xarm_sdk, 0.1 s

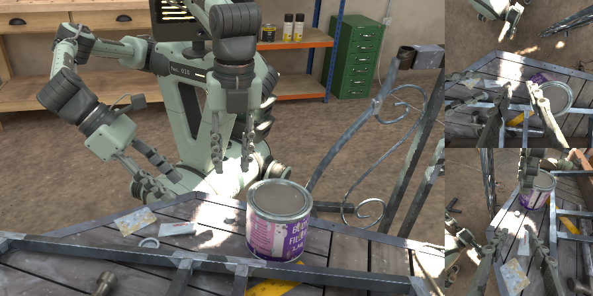R 524 286 92, -33 60 -73, 87 49 0, 48. L 454 382 142, 1 1 -100, -67 74 0, 34. Camera 909 682 505, -70 -49 -52, -58 82 0
right.set_servo_cartesian([523.8, 286.3, 91.9, 179.8, -43.3, 119.2])
right.set_gripper_position(353)
left.set_servo_cartesian([454.3, 382.3, 142.5, -179.9, 0.6, -138.0])
left.set_gripper_position(250)

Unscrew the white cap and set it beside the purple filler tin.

right.set_servo_cartesian([512.2, 264.6, 121.9, 180.3, -43.3, 119.2])
left.set_servo_cartesian([454.5, 382.3, 142.3, -179.9, 0.6, -138.0])
